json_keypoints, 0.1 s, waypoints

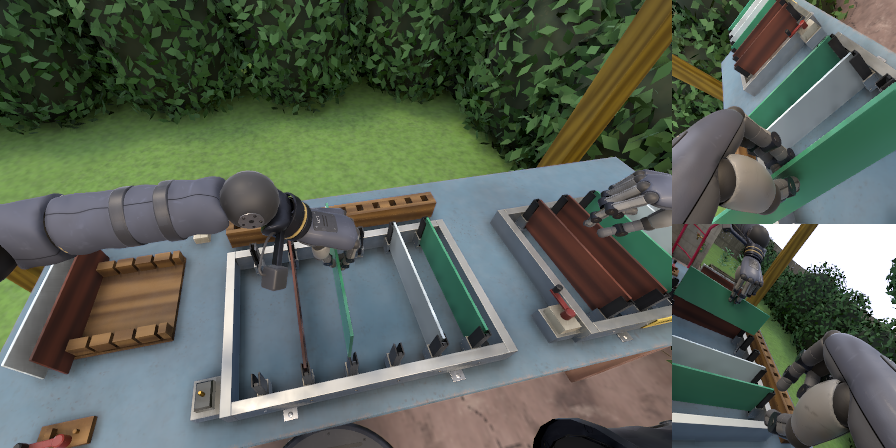R 385 -500 276, 18 47 -87, 32 81 50, 10, tips 15 29 125, 15 65 125, 6 43 74, -10 41 66, -21 39 60. L 420 -53 206, 13 -5 -99, -4 100 -6, 0, tips 14 -38 124, 23 -53 126, 6 -54 125, -10 -43 56, -22 -42 51. Base. Camera 127 -11 659, 64 -9 -76, -13 -99 0
{"right": {"points": [363.1, -555.5, 379.9, 380.0, -511.8, 268.4, 389.6, -487.3, 283.6], "thumb": [14.7, 28.6, 124.8], "index": [15.4, 64.8, 125.3], "middle": [6.2, 43.2, 74.1], "ring": [-9.6, 40.6, 66.3], "little": [-21.0, 38.9, 59.6]}, "left": {"points": [404.3, -47.1, 324.5, 419.3, -43.3, 205.1, 420.1, -63.3, 206.2], "thumb": [14.5, -38.4, 124.4], "index": [23.5, -52.9, 125.8], "middle": [5.8, -53.6, 124.9], "ring": [-10.4, -43.2, 55.6], "little": [-22.0, -42.1, 50.7]}, "base": [0.0, 0.0, 0.000]}

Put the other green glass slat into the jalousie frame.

{"right": {"points": [363.0, -554.8, 380.3, 380.0, -511.1, 268.9, 389.2, -487.2, 283.6], "thumb": [14.9, 29.1, 124.0], "index": [15.5, 63.7, 125.5], "middle": [6.1, 43.3, 74.3], "ring": [-9.7, 40.7, 66.3], "little": [-20.7, 38.9, 59.6]}, "left": {"points": [401.7, -46.5, 315.3, 417.5, -43.5, 196.0, 418.8, -63.4, 197.4], "thumb": [17.8, -59.7, 116.2], "index": [20.6, -40.6, 120.8], "middle": [5.2, -44.0, 119.5], "ring": [-10.6, -43.5, 55.4], "little": [-21.6, -42.0, 50.7]}}
